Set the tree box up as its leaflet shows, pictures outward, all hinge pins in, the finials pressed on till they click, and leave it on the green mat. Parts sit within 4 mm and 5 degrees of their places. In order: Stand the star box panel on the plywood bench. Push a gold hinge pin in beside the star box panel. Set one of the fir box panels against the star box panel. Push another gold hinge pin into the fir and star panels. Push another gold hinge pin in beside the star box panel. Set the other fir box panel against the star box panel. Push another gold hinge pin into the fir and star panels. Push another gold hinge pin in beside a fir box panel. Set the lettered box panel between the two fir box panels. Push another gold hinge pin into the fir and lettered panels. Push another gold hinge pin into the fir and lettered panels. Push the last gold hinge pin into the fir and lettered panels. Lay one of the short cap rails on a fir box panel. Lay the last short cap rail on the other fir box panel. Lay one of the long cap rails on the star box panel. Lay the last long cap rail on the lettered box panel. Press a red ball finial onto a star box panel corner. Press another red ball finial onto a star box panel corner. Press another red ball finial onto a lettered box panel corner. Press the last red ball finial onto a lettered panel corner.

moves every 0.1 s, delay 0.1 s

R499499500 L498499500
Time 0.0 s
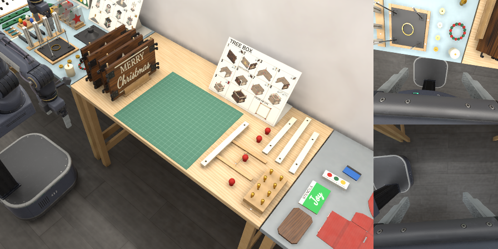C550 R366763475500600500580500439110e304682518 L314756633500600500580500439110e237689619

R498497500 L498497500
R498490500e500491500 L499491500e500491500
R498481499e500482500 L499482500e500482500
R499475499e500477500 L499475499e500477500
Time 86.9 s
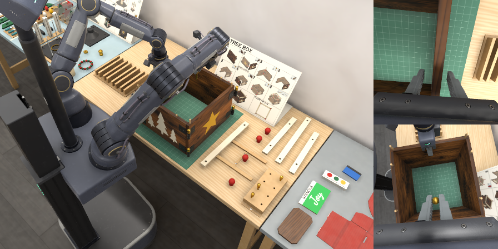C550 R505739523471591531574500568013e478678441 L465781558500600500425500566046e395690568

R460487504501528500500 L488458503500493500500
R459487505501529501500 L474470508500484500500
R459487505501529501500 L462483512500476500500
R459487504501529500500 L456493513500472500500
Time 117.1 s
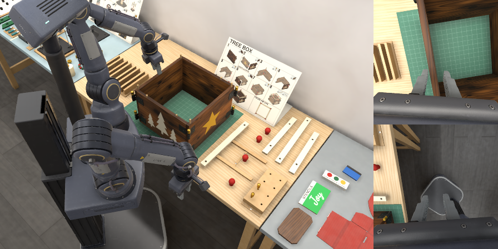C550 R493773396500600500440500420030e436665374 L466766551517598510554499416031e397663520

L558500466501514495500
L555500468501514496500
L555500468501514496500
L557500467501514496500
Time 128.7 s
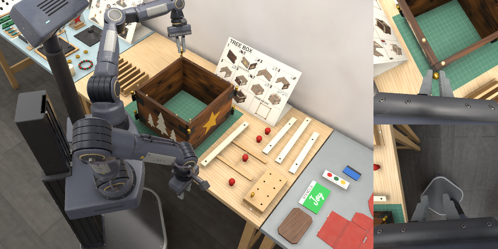C550 R493773396500600500440500420030e436665374 L491770593512589456404500473013e416717580

L500503499
L500507499e499507502
L499510499
L499510499
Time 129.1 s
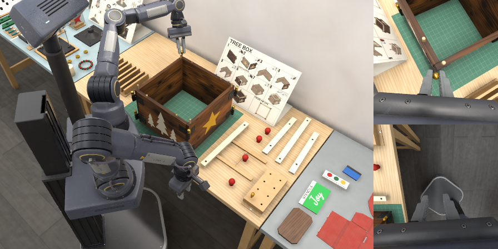C550 R493773396500600500440500420030e436665374 L491772593512589456404500473013e416718581

L499512499
L499513499
L499510499
L499507499
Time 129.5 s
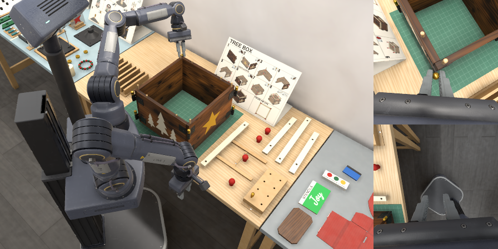C550 R493773396500600500440500420030e436665374 L491778593512589456404500473013e415721582

hold
hold
L500500499
hold
L500500499500500500517
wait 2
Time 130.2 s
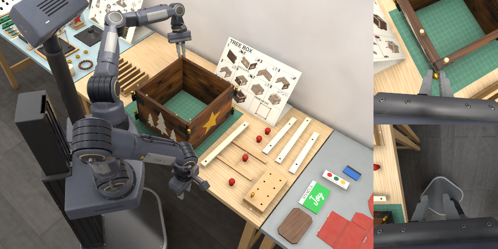C550 R493773396500600500440500420030e436665374 L491779593512589456404500473013e415721582

hold
hold
hold
L496495504
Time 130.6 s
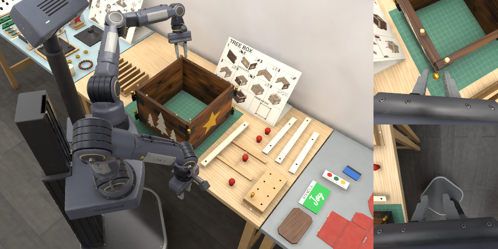C550 R493773396500600500440500420030e436665374 L491779593512589456404500473030e415722582

L491488513
L489476517500499500500
L490462516
L497457501500498500500
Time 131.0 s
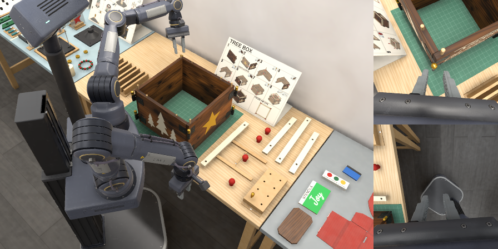C550 R493773396500600500440500420030e436665374 L488770600513589456404500472030e416718581

L507462478499497500500e498483494
L516472458498497499500e494483494
L521487447498498499500e494486495
L523496442499498499500e497489496
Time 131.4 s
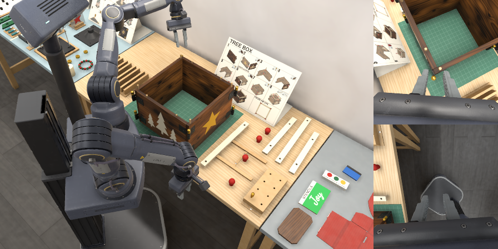C550 R493773396500600500440500420030e436665374 L492759588515588455405500469030e415712579

L523499441498497499500
L523499440498497499500
L523499441498497499500
L524499442
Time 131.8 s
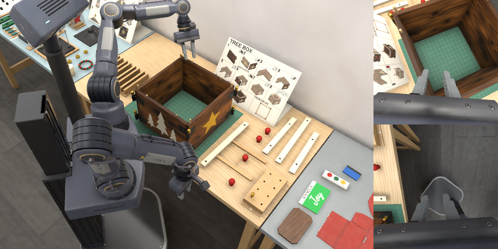C550 R493773396500600500440500420030e436665374 L502758563517587453406500465030e415708577

L524499441498498499500e518495496
L524498440498497499500e520496496
L523498442498497499500e523496494
L523499443499497499500e527496492
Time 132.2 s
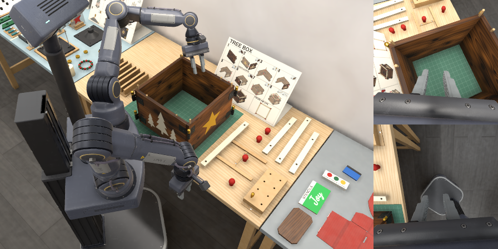C550 R493773396500600500440500420030e436665374 L512758538520586452408500462030e422705574

L523499443499497499500
L523498441498498499500
L523499442498498499500
L523499443499497499500
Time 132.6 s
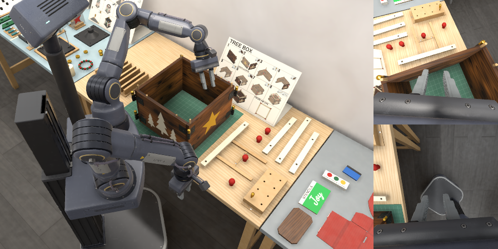C550 R493773396500600500440500420030e436665374 L524758510522584451409499458030e438702568

L523499443499497499500e537499482
L523502443498497499500
L523507444498497498500
L522513446499497498500
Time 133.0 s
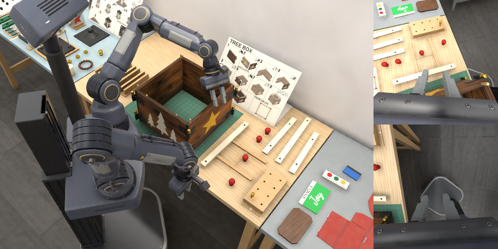C550 R493773396500600500440500420030e436665374 L532759489525583450411499455030e451702562

L522519447499497499500
L521525450498498499500e538514472
L520531452498498498500e536517472
L519535455499497498500e534517469
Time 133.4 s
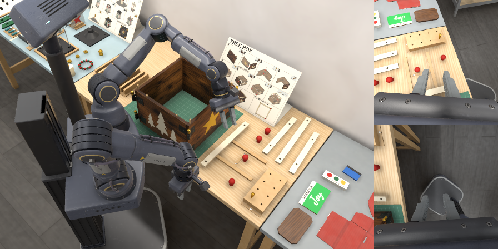C550 R493773396500600500440500420030e436665374 L543770463528581449413499452030e470706546

L519536455499497499500
L519538455499497499500
L519538455499497498500
L519537456499497498500
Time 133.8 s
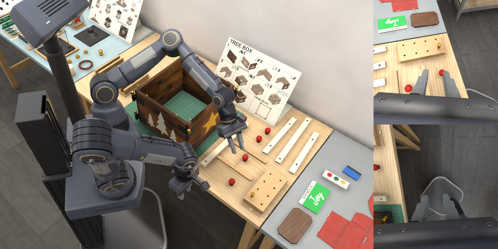C550 R493773396500600500440500420030e436665374 L550784446530581449414500449030e481712534

L519538456498497499500
L518536461
L517535467499498499500
L514529476e510529473
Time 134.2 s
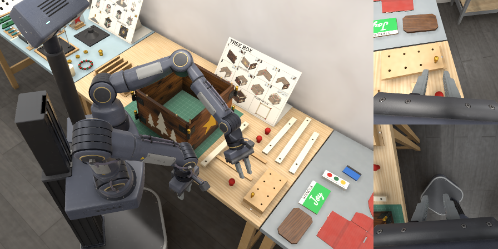C550 R493773396500600500440500420030e436665374 L558801426533579448416499446030e492726512

L510523484e507526481
L506514493
hold
hold
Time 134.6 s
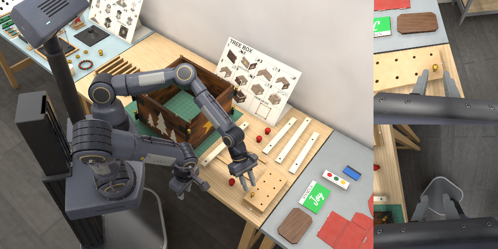C550 R493773396500600500440500420030e436665374 L561809421533579448416499445030e494733507

L500499502
hold
hold
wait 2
L498499502
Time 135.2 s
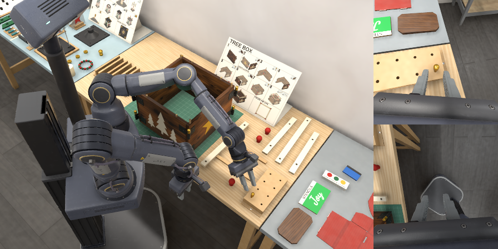C550 R493773396500600500440500420030e436665374 L561809421534579448416500445030e494733507

hold
hold
hold
L502505496
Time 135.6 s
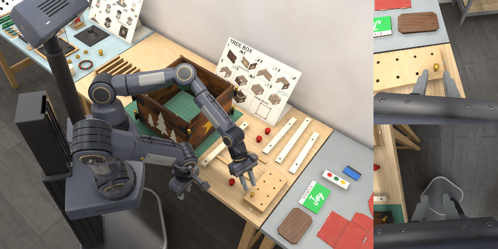C550 R493773396500600500440500420030e436665374 L561809421534579448416500445030e494733507

L505510491
L505512490
L505510492
L503508493
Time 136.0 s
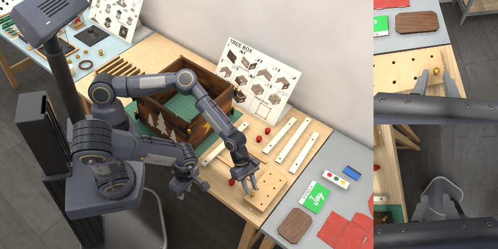C550 R493773396500600500440500420030e436665374 L564813418533579449416500445030e495739502

L502506495
L501503498
hold
hold
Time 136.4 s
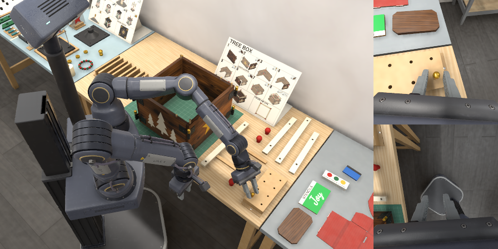C550 R493773396500600500440500420030e436665374 L565816416533579448416500445030e495741500

L499499501500500499470
hold
L499499500500500500500
hold
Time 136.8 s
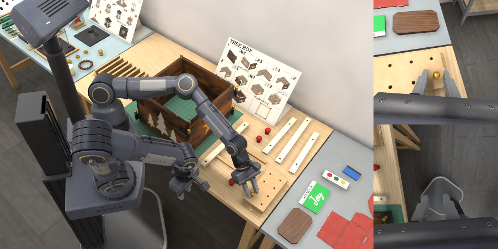C550 R493773396500600500440500420030e436665374 L565816416534579449416500445026e495741500

hold
hold
hold
hold
L498488501
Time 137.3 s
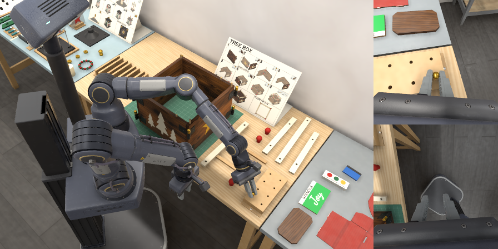C550 R493773396500600500440500420030e436665374 L565816416534579449416500445013e495741500

L498476501
L499468501
L498465502
L491459508
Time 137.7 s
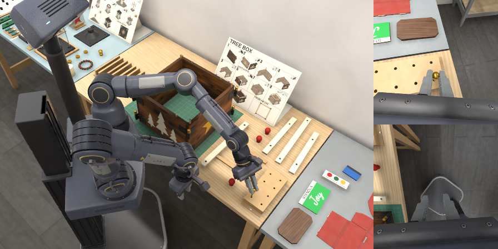C550 R493773396500600500440500420030e436665374 L564804416534579449416500445013e494733501

L482454517500501500500e492466527
L473455527500502500500
L465457534
L461460536500502500500
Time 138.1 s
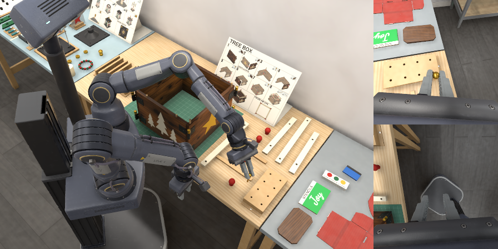C550 R493773396500600500440500420030e436665374 L556787424533579448416500446013e491721511

L461461536500503500500
L462461537500503501500
L462461536
L461459537500502501500
